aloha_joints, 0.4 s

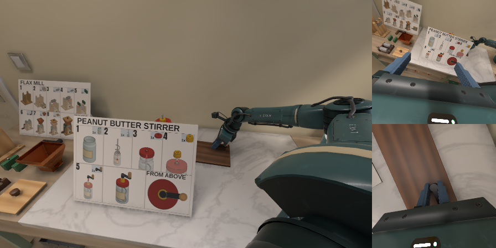R joints 71 82 -95 83 -73 45 -40, 456 -502 30, 36 22 -91, 52 -86 0, 19. L joints 67 76 -4 138 -70 82 30, 314 206 458, 65 -55 -52, -64 -77 2, 110. Torso joints 441. Base. Head -37 35. Camera 100 -54 537, 65 -50 -57, -61 -79 0
[1.177, 1.319, -0.075, 2.412, -1.215, 1.427, 0.530, 1.00, 1.231, 1.431, -1.660, 1.453, -1.269, 0.787, -0.692, 0.17, 0.441, 0.000, 0.000, 0.000, -0.653, 0.604]

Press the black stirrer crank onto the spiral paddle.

[1.159, 1.325, -0.063, 2.417, -1.215, 1.420, 0.527, 1.00, 1.377, 1.456, -1.554, 1.532, -1.346, 1.024, -0.592, 0.00, 0.443, 0.000, 0.000, 0.000, -0.653, 0.604]
